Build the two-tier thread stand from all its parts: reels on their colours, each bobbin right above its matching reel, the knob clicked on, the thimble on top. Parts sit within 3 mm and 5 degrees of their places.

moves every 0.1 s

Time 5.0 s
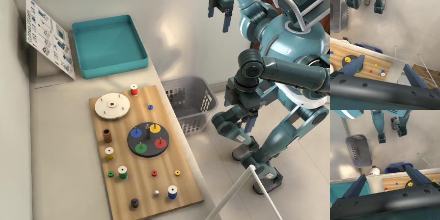C547 R554676539500600500538500408110e565642609 L557688422500600500539500408110e630654424

hold
B503500499
B512499498
B525497496
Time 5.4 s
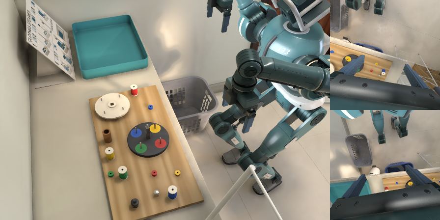C547 R552675538500600500538500408110e563642609 L554688421500600500539500408110e627654423

B537496494
B546495492
B554494491
B559494490
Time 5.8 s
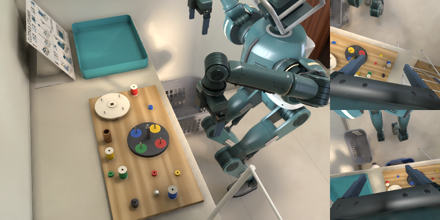C547 R531676535500600500536500407110e546642605 L530688418500600500536500407110e606654418

B562494489
B563493489
B562493489
B558494490
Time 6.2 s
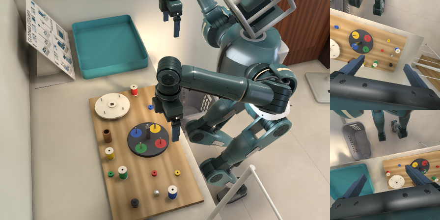C547 R504676531500600500532500405110e522642601 L499688414500600500533500406110e575654412

B551495491
B541496493
B531496495
B520498496
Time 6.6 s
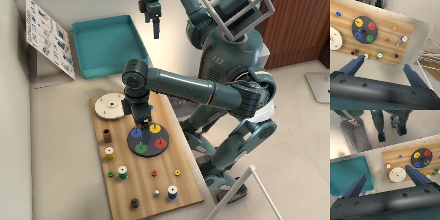C547 R487676529501600500531500405110e504642598 L480689412501600500531500405110e554654408

B509499498
hold
hold
hold
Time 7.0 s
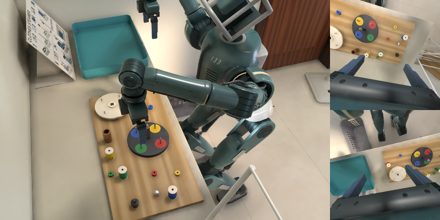C547 R486676529500600500530500405110e503642598 L479688412500600500531500405110e551654407

hold
hold
hold
R495514498500500500460
R490530496500500500460
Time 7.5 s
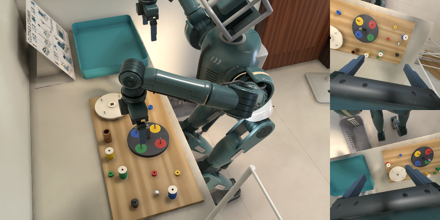C547 R485680528500600500530500405110e502643598 L479688412500600500531500405110e551654407

R486542494500500500460e487510501
R484547493e486511499
R484549493e484513497
R483550492500500500460e483514496
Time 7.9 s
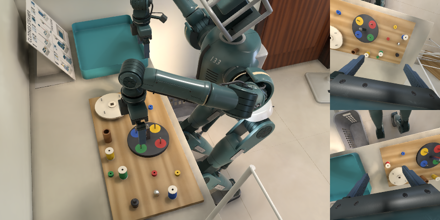C547 R477701525500600500530500405088e495648597 L479688412500600500531500405110e551655407

R483550492499500500460e483514493
R484550492499500501461e483514492
R484550493e482515490
R484549493500500500500e482516488
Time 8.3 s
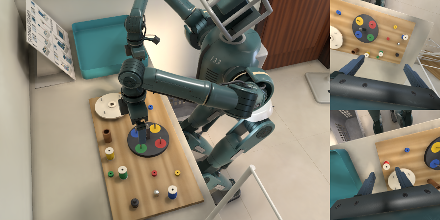C547 R470723521500600500530500405052e487654594 L479688412500600500531500405110e551654407

R485547493e483517487
R486544493e484517487
R490534495e488513490
R494524497e492509494
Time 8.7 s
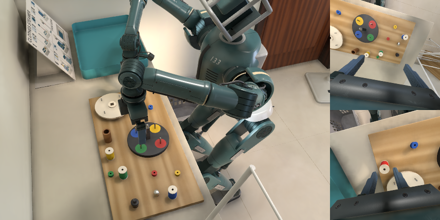C547 R465740519500600500530500405044e480661588 L479688412500600500531500405110e551654407

R497512499e496505497
Re499501499
hold
R500499500
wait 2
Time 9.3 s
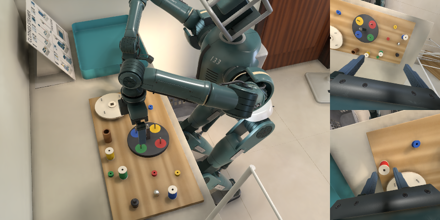C547 R464742519500600500530500405044e479663587 L479688412500600500531500405110e551654407

R502505501
R503510503
R502514503
R501515501500499500500
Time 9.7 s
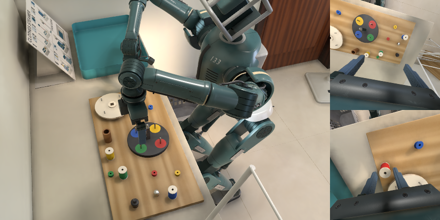C547 R465746519500600500530500405044e479664587 L479688412500600500531500405110e551654407

R500513500
R500509500
hold
R500501500
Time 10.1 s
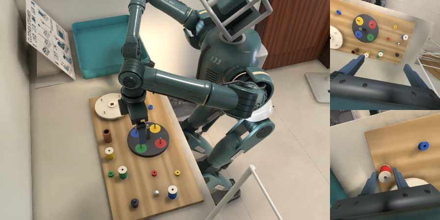C547 R465750520500600500531500405044e477666587 L479688412500600500531500405110e551654407

hold
hold
R500500500500500500480
hold
hold
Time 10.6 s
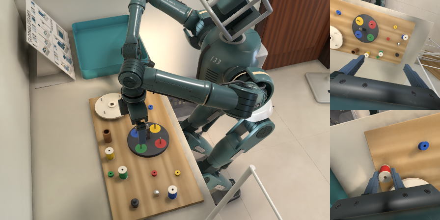C547 R465750519500600500531500405029e477666587 L479688412500600500531500405110e551654407

hold
hold
R500500499500500500494e496510505
Re492521509
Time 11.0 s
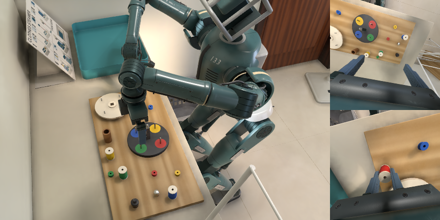C547 R465750519500600500531500405029e477667587 L479688412500600500531500405110e551654407

Re491527511
R500500500e491528510
Re492528509
R501500499e493528507
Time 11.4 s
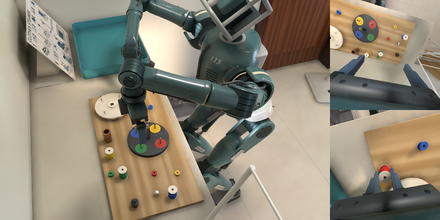C547 R465750519500600500530500405029e473679592 L479688412500600500531500405110e551654407

R501500499e494529505
R501492497e496520502
R502482494e498505497
R507474483e498490486
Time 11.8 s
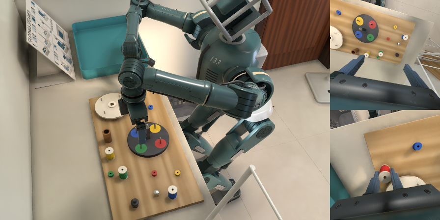C547 R466745517500600500530500405029e471687592 L479688412500600500531500405110e551655407

R513471471e497484473
R516473464e498482465
R517477461
R518480459
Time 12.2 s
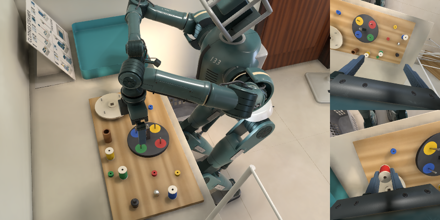C547 R473733501500600501530501405029e470680578 L479688412500600500531500405110e551655407

R519483457
R519485457499500500500
R519487457
R519489456
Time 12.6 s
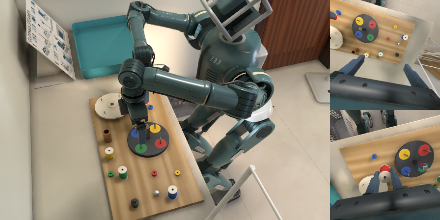C547 R481727482500600500530500405029e472676558 L479688412500600500531500405110e551655407

R519492456e514493456
R520494456e517494456
R520497455e519499456
R519502455e521503457
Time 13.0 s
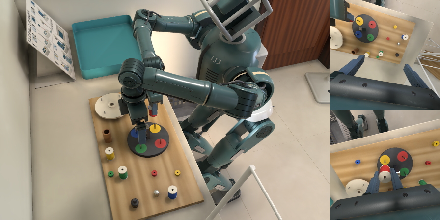C547 R489725462500600500530500405029e479674538 L479688412500600500531500405110e551654407

R518507456
R516514462
R513521470
R508522481
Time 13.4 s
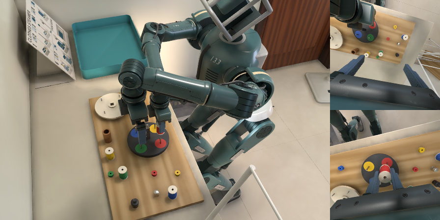C547 R496732447500600500530500405029e489679522 L479688412500600500531500405110e551654407

R504519491
R501512498
hold
hold
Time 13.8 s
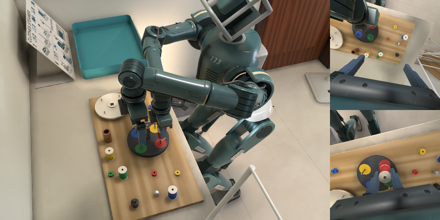C547 R496736446500600500530500405029e489682520 L479688412500600500531500405110e551654407

hold
R498500500
R496501500
R496502500
R499503500
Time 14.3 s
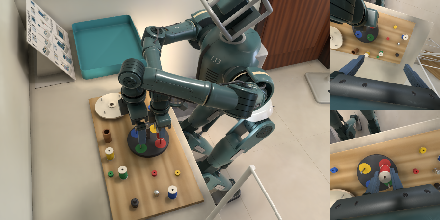C547 R495736445500600500530500405029e489682520 L479688412500600500531500405110e551654407

R500506500
R500508500
R500512500
R500515500
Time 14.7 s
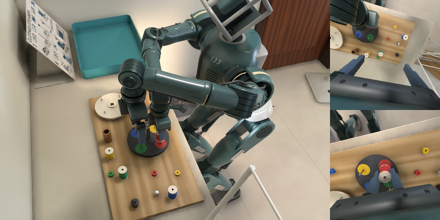C547 R495740446500600500530500405029e489684520 L479688412500600500531500405110e551654407

R500515500
R500513500
R501509500
R501506500
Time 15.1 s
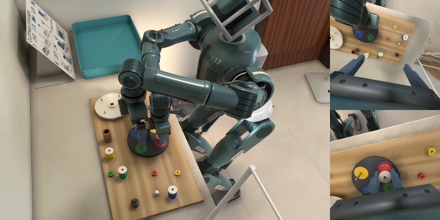C547 R495746445500600500530500405029e488687520 L479688412500600500531500405110e551654407

R500504500
hold
hold
R500500500500500500519 L500500500500500500460
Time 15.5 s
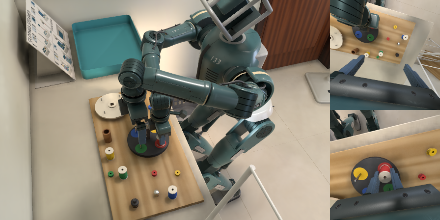C547 R495747445500600500530500405029e488687520 L479688412500600500531500405110e551654407

L500500500500500500460
L500500500500500500460
R500500500 L500500500500500500460
L500500500500500500460
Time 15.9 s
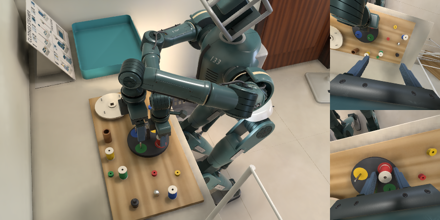C547 R495747445500600500530500405048e488687520 L479688412500600500531500405082e551654407

L500500500500500500463
hold
hold
hold
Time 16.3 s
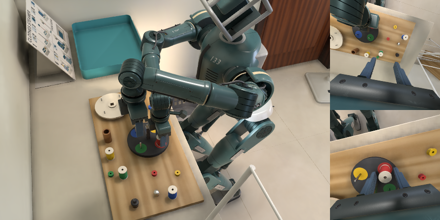C547 R495747445500600500530500405048e488687520 L479688412500600500531500405046e551654407

hold
R500493500 L496506502
R499479500 L489517506500499500500
R495467504 L482528510500498500500
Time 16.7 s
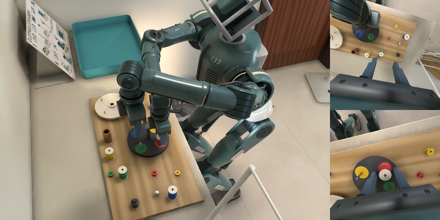C547 R495743445500600500530500405048e488685520 L477692413500600500532500405045e550655407

R489460510 L478535513500498501500
R481464518 L475539515500498501500
R472476526 L475540515
R465489531 L475540514500499500500
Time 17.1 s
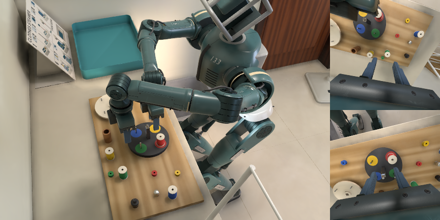C547 R487728453500600500530500405048e484678528 L467708419500600500534500406045e541661408

R463497533 L475541514500498500500
R463504534 L475541514500498500500
R463508534e484501533 L475540513500498500500
R464511533e486503531 L476539513
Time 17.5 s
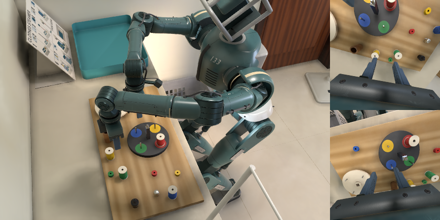C547 R471729468500600500530500405048e476678543 L456726425500600500537500407045e530668412

R464513533 L478538513500498501500
R465515532 L482532510500498501500
R465516532 L487525507
R466518531 L493514504500499500500
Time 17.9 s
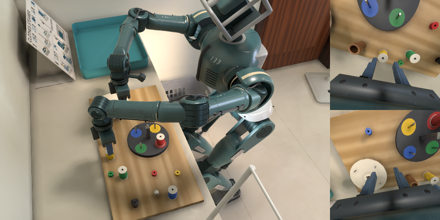C547 R455735483501600500530500405048e471682556 L448741430500600500539500408045e522676417

R466520531 L498506502
R470519527
R477516521 L500500500
R486511513
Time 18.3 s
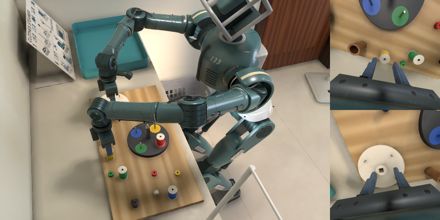C547 R443743495501600500530500405048e468688565 L447742431500600500539500408045e521677417

R494505505
hold
hold
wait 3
R501499500
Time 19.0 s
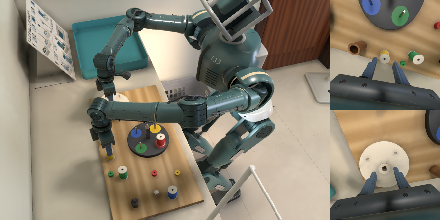C547 R441745496500600500530500405048e468688566 L447742431500600500539500408045e521677417

hold
hold
hold
L501506501
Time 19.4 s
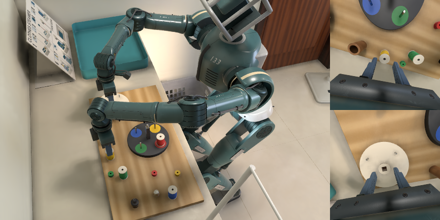C547 R442744496500600500530500405048e468688566 L447743431500600500539500408045e521677417

L503512503
L502517502
L501517501
L500515500
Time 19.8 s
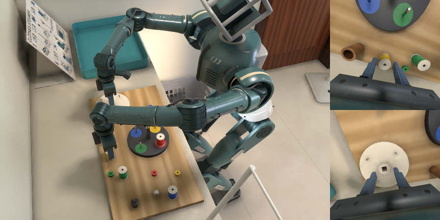C547 R442744496500600500530500405048e468688566 L448750431500600500539500408045e521679416

L500511500
L500505500
hold
hold
L500500500500500500480
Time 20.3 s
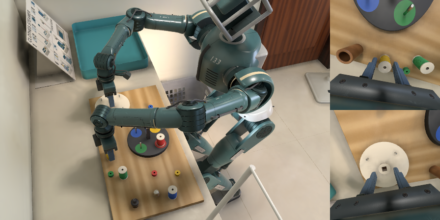C547 R442744496500600500530500405048e468688566 L448752431500600500539500408045e520681416

hold
hold
hold
hold
hold
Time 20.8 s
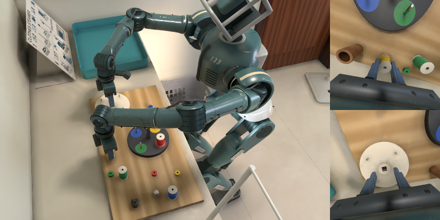C547 R442744496500600500530500405048e468688566 L448752431500600500539500408030e520681416

L501493501500500500493
L503483503500500501504
L509472507
L518464514
